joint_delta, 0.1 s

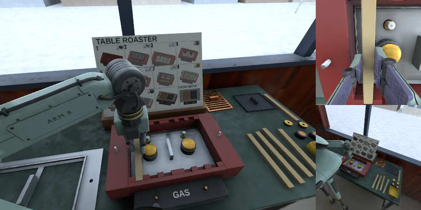R joints -76 104 61 138 -121 -98 112, 502 10 84, 0 0 -100, 0 -100 0, 19. Torso joints 540. Base. Camera 239 -14 478, 75 -13 -65, -17 -99 0

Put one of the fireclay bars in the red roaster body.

R500500500500500500500510 B500500500
